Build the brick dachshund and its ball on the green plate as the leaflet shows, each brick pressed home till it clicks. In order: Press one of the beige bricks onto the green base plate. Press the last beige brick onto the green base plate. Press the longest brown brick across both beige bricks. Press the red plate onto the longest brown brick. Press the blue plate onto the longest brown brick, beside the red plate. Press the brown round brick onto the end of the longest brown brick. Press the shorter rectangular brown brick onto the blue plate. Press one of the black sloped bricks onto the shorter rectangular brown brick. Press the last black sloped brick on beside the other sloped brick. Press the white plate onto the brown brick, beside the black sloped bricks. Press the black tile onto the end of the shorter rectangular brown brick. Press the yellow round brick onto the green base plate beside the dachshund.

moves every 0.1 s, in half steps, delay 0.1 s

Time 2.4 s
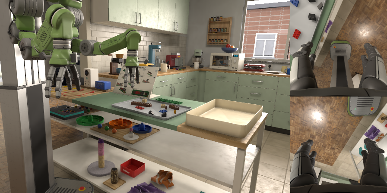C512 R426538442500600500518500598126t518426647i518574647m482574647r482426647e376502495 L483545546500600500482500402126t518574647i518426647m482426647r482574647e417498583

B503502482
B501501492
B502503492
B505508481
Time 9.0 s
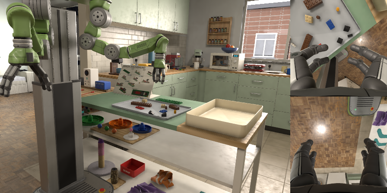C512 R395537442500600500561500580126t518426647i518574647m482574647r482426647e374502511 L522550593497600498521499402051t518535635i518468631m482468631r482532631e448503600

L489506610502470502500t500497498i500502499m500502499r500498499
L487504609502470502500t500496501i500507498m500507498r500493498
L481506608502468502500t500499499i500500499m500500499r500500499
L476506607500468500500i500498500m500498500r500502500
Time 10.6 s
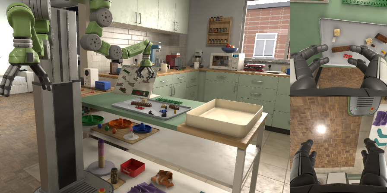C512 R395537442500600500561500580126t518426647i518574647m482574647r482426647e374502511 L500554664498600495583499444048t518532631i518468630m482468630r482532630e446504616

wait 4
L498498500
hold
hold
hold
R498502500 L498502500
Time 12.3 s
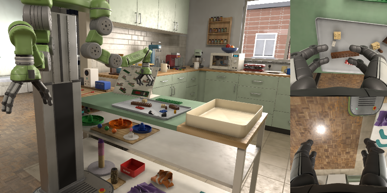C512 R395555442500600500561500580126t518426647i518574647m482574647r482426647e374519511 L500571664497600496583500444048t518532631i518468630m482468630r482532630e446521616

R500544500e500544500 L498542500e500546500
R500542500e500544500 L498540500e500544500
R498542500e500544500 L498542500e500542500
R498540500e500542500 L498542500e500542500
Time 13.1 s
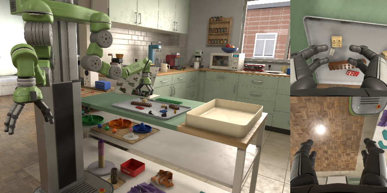C512 R395573442500600500561500580126t518426647i518574647m482574647r482426647e374537511 L500589664497600496583500444048t518532631i518468630m482468630r482532630e446539616

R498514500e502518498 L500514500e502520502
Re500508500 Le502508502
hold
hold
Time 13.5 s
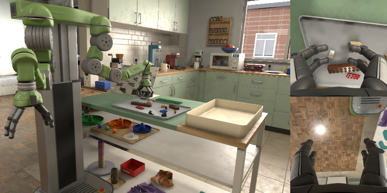C512 R395575442500600500561500580126t518426647i518574647m482574647r482426647e374540511 L500591664497600496583500444048t518532631i518468630m482468630r482532630e446542616

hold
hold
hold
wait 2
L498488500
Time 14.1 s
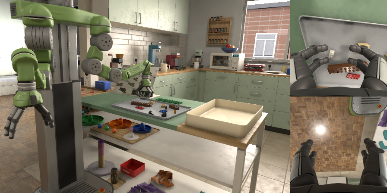C512 R395575442500600500561500580126t518426647i518574647m482574647r482426647e374540511 L500591664497600496583500444048t518532631i518468630m482468630r482532630e446542616

L498476500
L498460498
L498446498e505480505
L498448500e507484507
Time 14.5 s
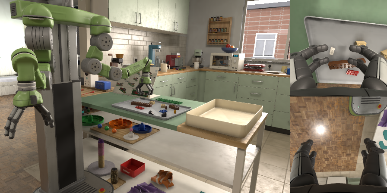C512 R395575442500600500561500580126t518426647i518574647m482574647r482426647e374540511 L500583664498600496583500444048t518532631i518468630m482468630r482532630e446539616

L500458502
L498472500
L498484500
L498492500
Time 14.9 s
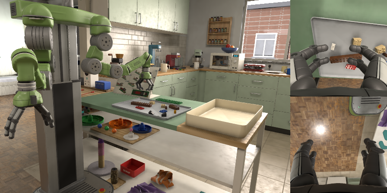C512 R395575442500600500561500580126t518426647i518574647m482574647r482426647e374540511 L500577664498600496583500444048t518532631i518468630m482468630r482532630e447536617

hold
hold
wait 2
R498498500 L498496500
R498492500 L498490500
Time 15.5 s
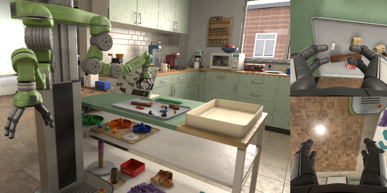C512 R395575442500600500561500580126t518426647i518574647m482574647r482426647e374539511 L500576664497600496583500444048t518532631i518468630m482468630r482532630e447535617

R498488500e500486500 L498488500e502492502
hold
hold
R500500500
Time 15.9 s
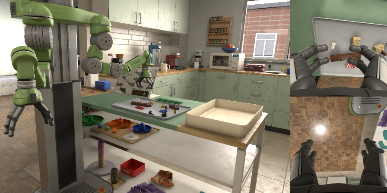C512 R395573442500600500561500579126t518426647i518574647m482574647r482426647e374538511 L500574664497600496583500444048t518532631i518468630m482468630r482532630e447534617

hold
hold
L506506491
L516516480
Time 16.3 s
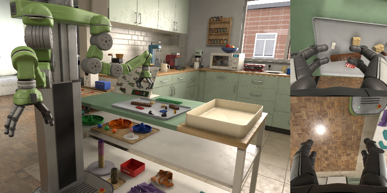C512 R395573442500600500561500580126t518426647i518574647m482574647r482426647e374538511 L501575663497600496583500444048t518532631i518468630m482468630r482532630e447534617

R498500500 L530530465
L541542451500498500500
L541542451e510524488
L536538456
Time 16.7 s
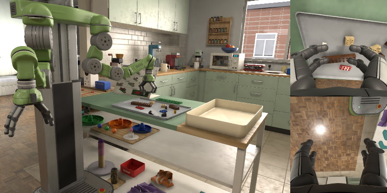C512 R395573442500600500561500580126t518426647i518574647m482574647r482426647e374538511 L509583654497600496583501445048t518532631i518468630m482468630r482532630e449540615

L528532466
L518528476
L508522488
L502516498
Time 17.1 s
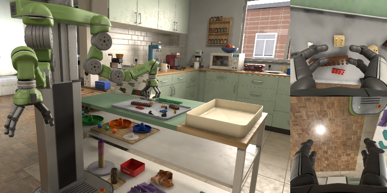C512 R395573442500600500561500580126t518426647i518574647m482574647r482426647e374538511 L513589649497600496583500445048t518532631i518468630m482468630r482532630e450543614

L498508500
hold
L498500500
hold
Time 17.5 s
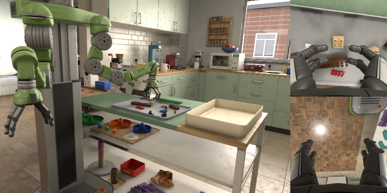C512 R395573442500600500561500580126t518426647i518574647m482574647r482426647e374538511 L513591649497600496583500445048t518532631i518468630m482468630r482532630e450545613

hold
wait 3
L496506501
L496516501
L496524501
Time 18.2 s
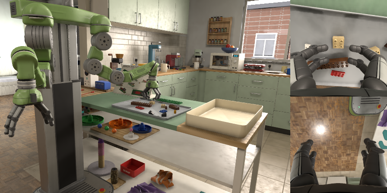C512 R395573442500600500561500580126t518426647i518574647m482574647r482426647e374538511 L513593649497600496583500445048t518532631i518468630m482468630r482532630e450546613

L496526501
L496520499
L498512500
L498506500
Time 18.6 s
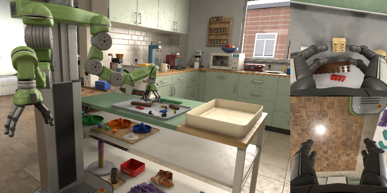C512 R395573442500600500561500580126t518426647i518574647m482574647r482426647e374538511 L513597649497600496584500445048t518532631i518468630m482468630r482532630e449548613

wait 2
Lt500498499i500503500m500503500r500497500
Lt500492499i500508500m500508500r500492500
Lt500489499i500512500m500512500r500488500
Lt500488500i500512500m500512500r500488500
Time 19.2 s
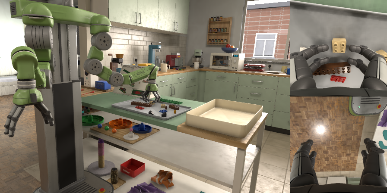C512 R395573442500600500561500580126t518426647i518574647m482574647r482426647e374538511 L513597649497600496583500445039t518527630i518472630m482472630r482528630e449548613

Lt500501500i500501500m500501500r500499500
Lt500500499i500503498m500503498r500497498
hold
Lt500496499i500505498m500504498r500496498
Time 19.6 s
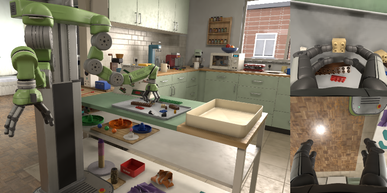C512 R395573442500600500561500580126t518426647i518574647m482574647r482426647e374538511 L513597649497600496583500445028t518523630i518479630m482479629r482521629e449548613

Lt500496499i500505499m500505499r500495499
Lt500495499i500506498m500505499r500495499
Lt500494498i500508497m500505498r500495498
Lt500493498i500510497m500505499r500495499
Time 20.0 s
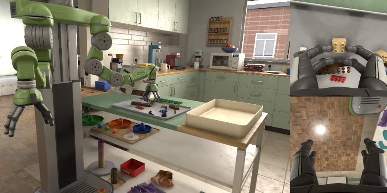C512 R395573442500600500561500580126t518426647i518574647m482574647r482426647e374538511 L513597649497600496583500445026t518521630i518480630m482484628r482516628e449548613

Lt500492497i500511496m500505498r500495498
L498496500t500491497i500513495m500505499r500495499
L498492500t500490496i500514494m500505499r500495499
L498484500t500488495i500515493m500505499r500495499
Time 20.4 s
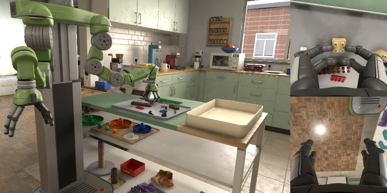C512 R395573442500600500561500580126t518426647i518574647m482574647r482426647e374538511 L513597649497600496583500445025t518521631i518480630m482490626r482510626e449548613

L498480500t500490495i500513494m500501500r500499500
L498482500498498500500t500492496i500510496m500497502r500503502
L498484500t500494497i500509497m500495503r500505503
Lt500495497i500507497m500494503r500506503
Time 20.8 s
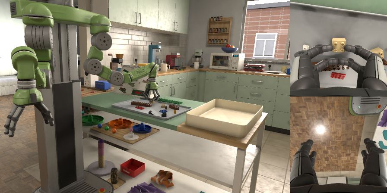C512 R395573442500600500561500580126t518426647i518574647m482574647r482426647e374538511 L513593649497600495584500446025t518520632i518479631m482491627r482509627e450546613

L498496500t500496498i500506498m500495502r500505502
Li500505498m500496501r500504501
Lt500497498m500497501r500503501
Li500504498
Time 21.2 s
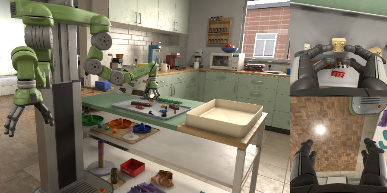C512 R395573442500600500561500580126t518426647i518574647m482574647r482426647e374538511 L513592649497600495584500446025t518520631i518479631m482486629r482514629e450545613

Lt500497499m500498501r500502501
L500498502t500496499i500506498m500501500r500499500
L504494507t500495498i500508496m500502499r500498499
L508490519500502500500i500509496
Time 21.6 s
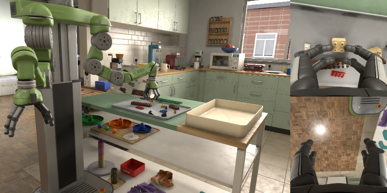C512 R395573442500600500561500580126t518426647i518574647m482574647r482426647e374538511 L513592649497600495584500446025t518520632i518479631m482484630r482516630e450545614

L519490545i500508496m500502499r500498499
L531492571500504500500
L540492588500504500500i500508497
L546490595500504500500
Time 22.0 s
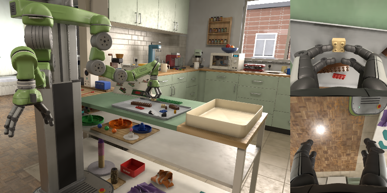C512 R395573442500600500561500580126t518426647i518574647m482574647r482426647e374538511 L517591658497600495583500444025t518520632i518479631m482486629r482514629e456543619

L544490595502506500500i500507497m500499500r500501500
L541490592t500496498
L534490577502504498500
L527492562i500506497
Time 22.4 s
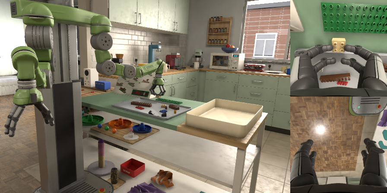C512 R395573442500600500561500580126t518426647i518574647m482574647r482426647e374538511 L528589680495600495581501441025t518520632i518479631m482486629r482514629e472533637

L519500543502502498500
L511508526i500507497
L504516511
L500516502
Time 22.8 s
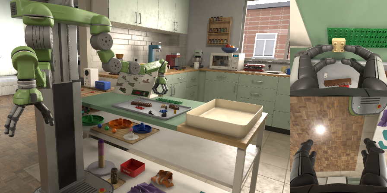C512 R395573442500600500561500580126t518426647i518574647m482574647r482426647e374538511 L532590689496600495580500440025t518520632i518479631m482486629r482514629e476531642

L498510498
hold
hold
hold
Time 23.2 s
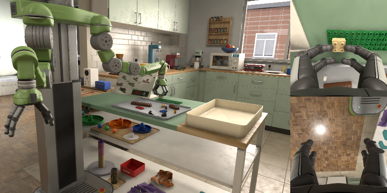C512 R395573442500600500561500580126t518426647i518574647m482574647r482426647e374538511 L532592689496600495580500440025t518520632i518479631m482486629r482514629e476532642

hold
hold
hold
L498496498
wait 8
L496506503502500500500
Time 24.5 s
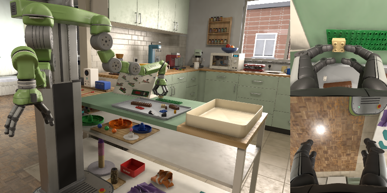C512 R395573442500600500561500580126t518426647i518574647m482574647r482426647e374538511 L532592689496600495580500440025t518520632i518479631m482486629r482514629e476532641

L495512505504498497500
L495510503
L496506501
L496506499
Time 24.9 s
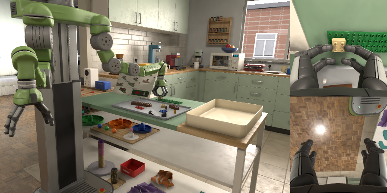C512 R395573442500600500561500580126t518426647i518574647m482574647r482426647e374538511 L532595689497600497581500441025t518520632i518479631m482486629r482514629e475534641

L498506498
L498506500
L498510500
L498512498i500508497m500501500r500499500
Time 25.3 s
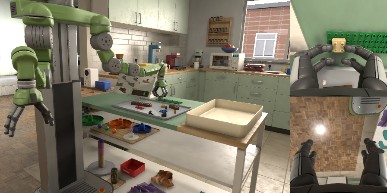C512 R395573442500600500561500580126t518426647i518574647m482574647r482426647e374538511 L532596690497600497580500441025t518520631i518479631m482486629r482514629e475534641

L496516499t500495498i500509497
L496518499t500494497i500509496m500502499r500498499
L496520499t500494498
L498520498i500510496m500502499r500498499
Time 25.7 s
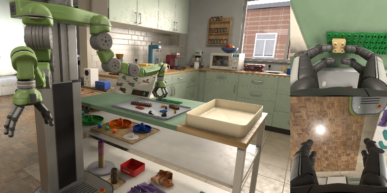C512 R395573442500600500561500580126t518426647i518574647m482574647r482426647e374538511 L532597689498600498581500441026t518520630i518479630m482487628r482513628e475535641

Lt500493498i500512496m500503499r500497499
Lt500492498i500513496m500503499r500497499
hold
Lt500494498i500510497
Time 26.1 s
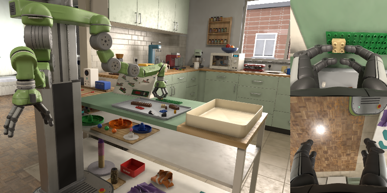C512 R394573442500600500561500580126t518426647i518574647m482574647r482426647e374538511 L532597689499600498581500441026t518520630i518479630m482490627r482510627e475535641

L496510501t500498499i500504499m500499500r500501500
L496502501t500501500i500500501
L498500500t500501500i500499500m500497501r500503501
L498500498t500502500i500497500m500497500r500503500
Lt500503500i500496500m500496500r500504500
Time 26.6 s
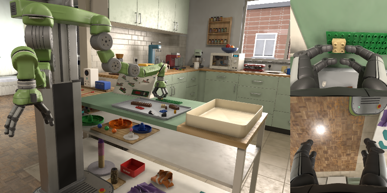C512 R395573442500600500561500580126t518426647i518574647m482574647r482426647e374538511 L532597690498600497581500441027t518521630i518478630m482488628r482512628e475535641

Lt500506501i500493500m500492501r500508501
Lt500508501i500492501m500486502r500514502
Lt500505500i500495500
Lt500502501i500499501m500491502r500509502
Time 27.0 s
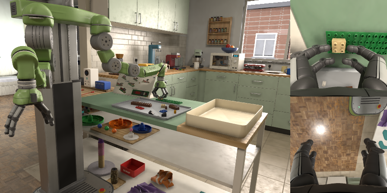C512 R395573442500600500561500580126t518426647i518574647m482574647r482426647e374538511 L532597689497600497581500441041t518528631i518471630m482479629r482521629e475535641

L498496500t500503501i500498500m500492501r500508501
L498486500
L497474496500498500500t500502500
L497476486500488500500
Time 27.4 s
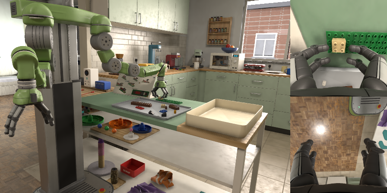C512 R395573442500600500561500580126t518426647i518574647m482574647r482426647e374538511 L532595689497600497581500441046t518531632i518469630m482470630r482530630e475534641

L497482474502474500500t500500499
L497488456502454500500
L496492438502436500500
L496494429502430500500
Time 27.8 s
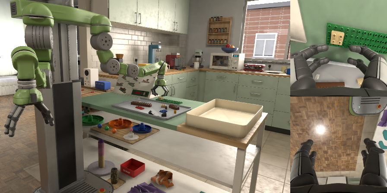C512 R395573442500600500561500580126t518426647i518574647m482574647r482426647e374538511 L531592682498600497593501464047t518532631i518469630m482469630r482531630e472538634

L498496427502428502500
L498496427502426502500
L498496427502426500500
L496496427502426500500
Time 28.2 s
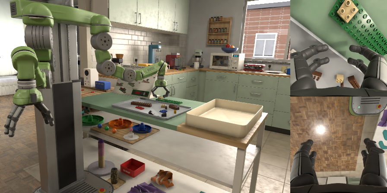C512 R395573442500600500561500580126t518426647i518574647m482574647r482426647e374538511 L531591666499600500598501518047t518532631i518469630m482469630r482531630e467545625

L496494429502428502500
L498494429501428504500
L498496429501426504500
L498496429500426502500e494504471
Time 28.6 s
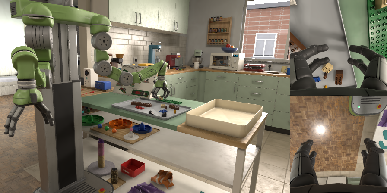C512 R395573442500600500561500580126t518426647i518574647m482574647r482426647e374538511 L531590650498600501574501567047t518532631i518469630m482469630r482531630e465549617

L498496429500428502500
L498494431500430502500
L498498437501436504500
L497500454500452502500
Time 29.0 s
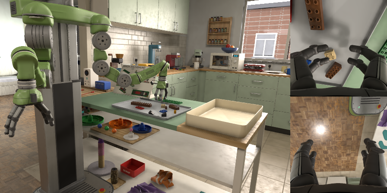C512 R395573442500600500561500580126t518426647i518574647m482574647r482426647e374538511 L531590635496600501529500596047t518532631i518469630m482469630r482531630e463550612

L498506470498468502500
L499510486498484500500
L497514496
L498508500
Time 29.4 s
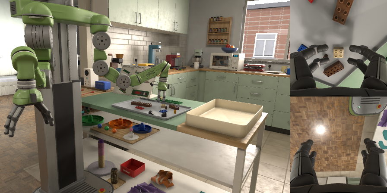C512 R395573442500600500561500580126t518426647i518574647m482574647r482426647e374538511 L531591629495600501509500600047t518532631i518469630m482469630r482531630e463552610

L498502500
L498500500500500500500
hold
hold
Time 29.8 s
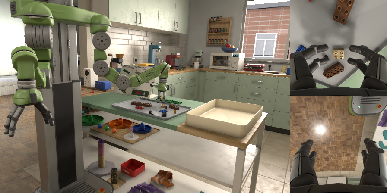C512 R395573442500600500561500580126t518426647i518574647m482574647r482426647e374538511 L531592629495600500509500600047t518532631i518469630m482469630r482531630e463553610

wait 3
L498516502t500495500i500505500m500505500r500495500
L498532502t500490500i500511500m500511500r500489500e496514499
L498526500t500488500i500512500m500511500r500489500e494508499
L498512500t500492500i500508500
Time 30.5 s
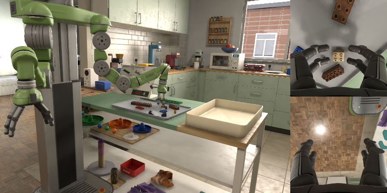C512 R395573442500600500561500580126t518426647i518574647m482574647r482426647e374538511 L531597630495600500509500600035t518525631i518475631m482475630r482525630e462554610

Lt500500499i500502499m500502499r500498499
Lt500501499i500502498m500503499r500497499
Lt500501499
Lt500498499i500504499m500505499r500495499
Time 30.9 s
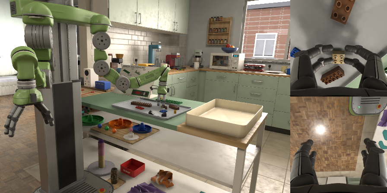C512 R395573442500600500561500580126t518426647i518574647m482574647r482426647e374538511 L531598630495600500509500600025t518521630i518481629m482479630r482521630e462555610

Lt500497500
Lt500498500
hold
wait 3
L498496500
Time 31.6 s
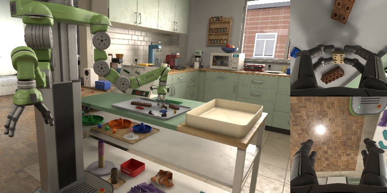C512 R395573442500600500561500580126t518426647i518574647m482574647r482426647e374538511 L531597630495600500509500600019t518519629i518484629m482479630r482521630e462555610

L498490500
L498484500m500505498r500495498
L496480501t500499499i500501499r500494497
L498480500t500498499i500502499m500507497
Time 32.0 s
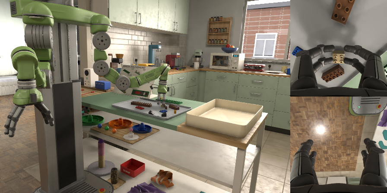C512 R395573442500600500561500580126t518426647i518574647m482574647r482426647e374538511 L531595630495600500509500600019t518519629i518484628m482479630r482521630e462553610

L498484500i500503499r500493497
Re500502500 L498490500t500498499i500503499m500508496r500492496e500486500
Li500503499m500509496r500491496
Lt500498499i500503498m500510495r500490495
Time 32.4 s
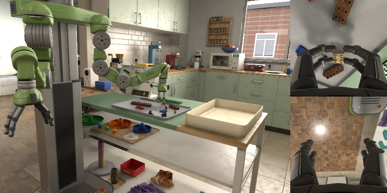C512 R395573442500600500561500580126t518426647i518574647m482574647r482426647e374538511 L531593630495600500509500600014t518517628i518487627m482479630r482521630e462551610

Li500503498m500511495r500489495
Lt500498500i500503499m500512495r500488495
Lt500498499i500503499m500513494r500488494
L498498502i500501500m500512495
L502494508500502500500t500501500i500499501m500511495r500489495
